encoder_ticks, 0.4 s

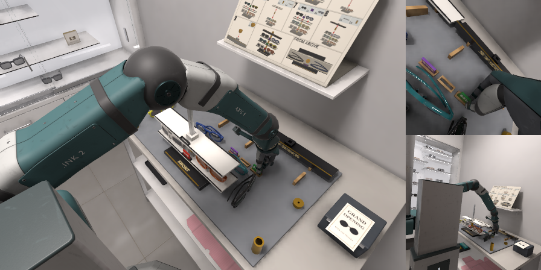R joints 101 61 76 25 -10, -45 -611 39, -5 33 -94, -3 -94 -33, 0, tips 15 40 124, 16 56 126, 6 44 69. Torso joints 719. Base. Camera -295 -159 712, 54 -44 -71, -66 -75 -3
3192,2747,2916,2327,1932,0,15,40,124,16,56,126,6,44,69,719,0,0,2048

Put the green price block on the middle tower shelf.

3190,2709,2937,2342,1937,0,15,47,122,17,49,123,6,44,66,719,0,0,2048
